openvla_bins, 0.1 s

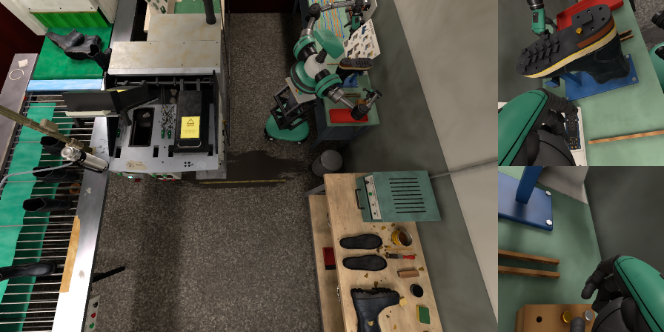R 1102 -642 1847, -2 28 96, 47 -84 25, 13, tips 17 27 106, 17 66 108, 6 44 74, -10 41 66, -21 40 59. L 867 -1175 1720, -11 5 99, -38 -93 1, 71, tips 15 12 123, 15 -104 124, 6 -43 74, -10 -40 66, -21 -39 59. Base. Camera 2448, 1 -27 -96

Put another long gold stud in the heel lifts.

127 129 130 128 128 128 34 128 128 128 128 128 128 128 128 128 128 128 128 128 128 128 128 128 128 128 128 128 188 128 128 128 128 128 128 128 128 128 128 128 128 128 128 128 128 128 128
